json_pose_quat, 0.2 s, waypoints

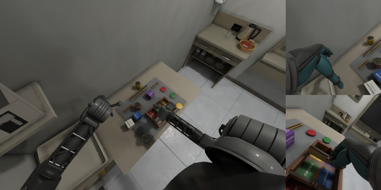R 294 -414 96, 7 -8 -99, -4 -100 8, 2, tips 15 39 124, 23 55 125, 6 56 125, -10 43 56. L 517 -50 357, 0 0 -100, -98 18 0, 96, tips 15 12 123, 21 -106 124, 4 -106 125, -13 -107 122. Base. Camera 207 -45 928, 34 -33 -88, -69 -72 0
{"right": {"position": [0.294, -0.414, 0.096], "rotation": [0.039, 0.998, -0.017, 0.036], "gripper": 0.002, "thumb": [0.015, 0.039, 0.124], "index": [0.023, 0.055, 0.125], "middle": [0.006, 0.056, 0.125], "ring": [-0.010, 0.043, 0.056]}, "left": {"position": [0.517, -0.050, 0.357], "rotation": [0.000, -0.642, 0.767, 0.001], "gripper": 0.096, "thumb": [0.015, 0.012, 0.123], "index": [0.021, -0.106, 0.124], "middle": [0.004, -0.106, 0.125], "ring": [-0.013, -0.107, 0.122]}, "base": [0.000, 0.000, 0.000]}

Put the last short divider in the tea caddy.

{"right": {"position": [0.295, -0.414, 0.085], "rotation": [0.039, 0.999, -0.016, 0.018], "gripper": 0.000, "thumb": [0.017, 0.054, 0.118], "index": [0.022, 0.048, 0.122], "middle": [0.006, 0.050, 0.123], "ring": [-0.010, 0.044, 0.056]}}
